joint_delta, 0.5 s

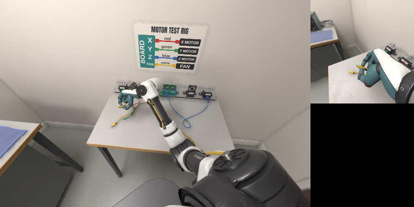R joints 24 14 105 47 -84 19, 545 -163 126, -5 60 -80, 99 12 3, 1, tips 17 35 107, 19 56 108, 6 45 65, -10 43 58, -22 41 52. Torso joints 349. Base. Head -34 45. Camera 76 -50 631, 56 -40 -72, -56 -83 2

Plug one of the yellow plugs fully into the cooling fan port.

R461517620336552825499t501505498i501495497m500500499r500500500l501499500 B500500500
